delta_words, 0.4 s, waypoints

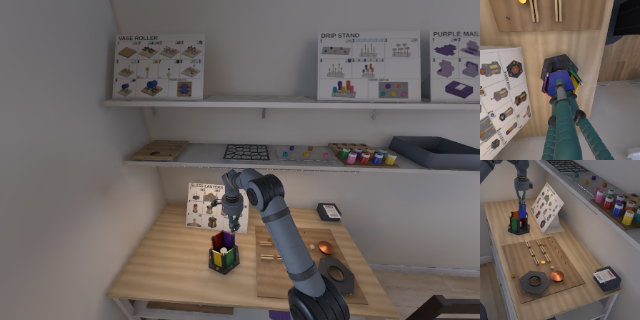R -34 688 560, 0 100 0, 61 0 -79, 9. Base. Camera 918, 0 47 88, 100 0 0

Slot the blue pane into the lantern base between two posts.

R down 7 tipaway 0 close 9
